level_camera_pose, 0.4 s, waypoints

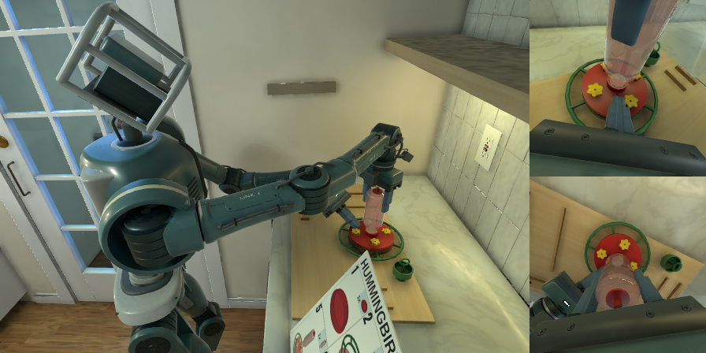R 295 525 723, 0 100 0, 54 0 -84, 57. L 254 628 752, 61 58 -54, -66 0 -75, 0. Base. Camera 687, -3 50 87, 100 6 0
R574631431500600500554500416057 L563657438561558446434500425000 B500500500

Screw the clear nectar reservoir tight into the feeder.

R574633431500600500550500414051 L563658438561559447435500424000
